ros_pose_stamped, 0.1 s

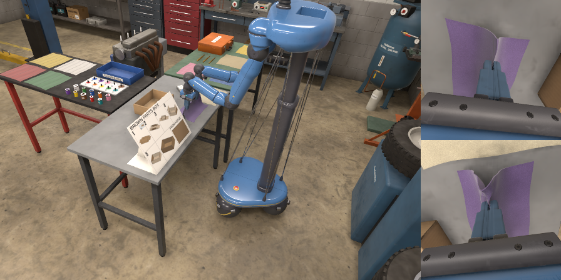R 514 30 71, 7 0 -100, -100 1 -7, 2. L 514 178 70, 7 0 -100, 100 0 7, 2. Base. Camera -237 1626 1093, 28 -73 -62, -91 -40 6
right_pose: {position: {x: 0.5139, y: 0.0304, z: 0.0712}, orientation: {x: -0.704, y: 0.709, z: -0.022, w: 0.025}}
right_gripper: {position: 0.0023}
left_pose: {position: {x: 0.5141, y: 0.1776, z: 0.0702}, orientation: {x: 0.708, y: 0.705, z: 0.022, w: 0.025}}
left_gripper: {position: 0.0023}
base: {forward: 0.0000, left: 0.0000, turn_left: 0.000}

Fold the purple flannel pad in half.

right_pose: {position: {x: 0.5207, y: 0.0298, z: 0.0928}, orientation: {x: -0.704, y: 0.709, z: -0.037, w: 0.035}}
right_gripper: {position: 0.0000}
left_pose: {position: {x: 0.5209, y: 0.1779, z: 0.0928}, orientation: {x: 0.708, y: 0.704, z: 0.035, w: 0.037}}
left_gripper: {position: 0.0018}
base: {forward: 0.0000, left: 0.0001, turn_left: 0.000}
